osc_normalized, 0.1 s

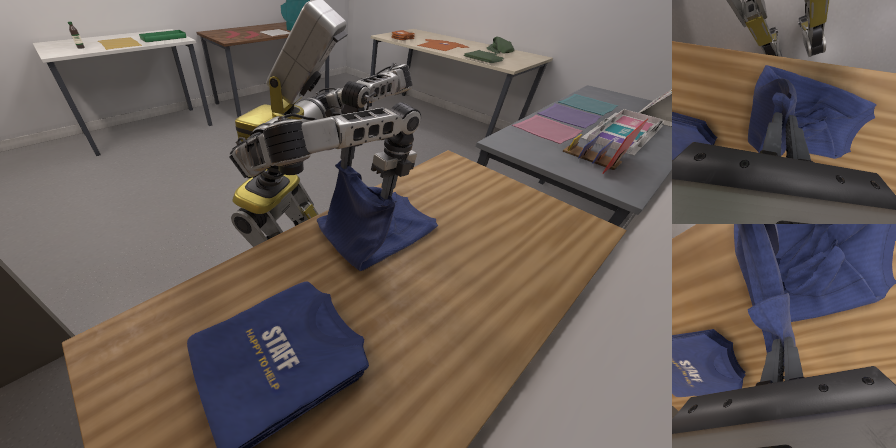R 438 -134 1032, -5 -7 -100, 49 87 -9, 4. L 272 -41 1031, -4 -8 -100, 49 87 -9, 8. Base. Camera 620 -847 1540, -32 68 -65, 90 44 2

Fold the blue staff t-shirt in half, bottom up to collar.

[-0.007, -0.007, -0.002, -0.003, -0.001, -0.007, 0.96, 0.000, 0.000, 0.000, 0.000, 0.000, 0.000, 0.86, 0.000, 0.000, 0.000]
